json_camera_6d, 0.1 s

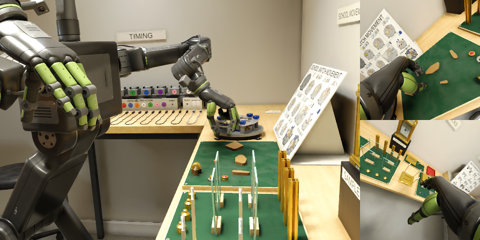R -173 -4 481, 5 98 22, 93 3 -36, 96, tips 15 -12 123, 21 106 124, 4 106 125, -13 107 122, -28 104 102. L 132 34 1025, 10 97 20, -97 5 24, 21, tips 15 -29 125, 23 -65 125, 6 -65 125, -10 -40 67, -21 -39 60. Base. Camera 344, -5 -98 -21
{"right": {"position": [-0.173, -0.004, 0.481], "rotation": [0.355, -0.219, 0.909, 0.933, 0.032, -0.357], "gripper": 0.096, "thumb": [0.015, -0.012, 0.123], "index": [0.021, 0.106, 0.124], "middle": [0.004, 0.106, 0.125], "ring": [-0.013, 0.107, 0.122], "little": [-0.028, 0.104, 0.102]}, "left": {"position": [0.132, 0.034, 1.025], "rotation": [-0.227, 0.223, -0.948, -0.969, 0.049, 0.244], "gripper": 0.021, "thumb": [0.015, -0.029, 0.125], "index": [0.023, -0.065, 0.125], "middle": [0.006, -0.065, 0.125], "ring": [-0.010, -0.040, 0.067], "little": [-0.021, -0.039, 0.060]}, "base": [0.000, 0.000, 0.000]}

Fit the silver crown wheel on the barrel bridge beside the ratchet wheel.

{"right": {"position": [-0.173, -0.004, 0.481], "rotation": [0.355, -0.220, 0.909, 0.934, 0.032, -0.357], "gripper": 0.096, "thumb": [0.015, -0.012, 0.123], "index": [0.021, 0.106, 0.124], "middle": [0.004, 0.106, 0.125], "ring": [-0.013, 0.107, 0.122], "little": [-0.028, 0.104, 0.102]}, "left": {"position": [0.116, 0.052, 0.976], "rotation": [-0.159, 0.224, -0.962, -0.982, 0.063, 0.177], "gripper": 0.020, "thumb": [0.015, -0.029, 0.125], "index": [0.023, -0.065, 0.125], "middle": [0.006, -0.064, 0.125], "ring": [-0.010, -0.040, 0.067], "little": [-0.021, -0.039, 0.059]}, "base": [0.000, 0.000, 0.000]}
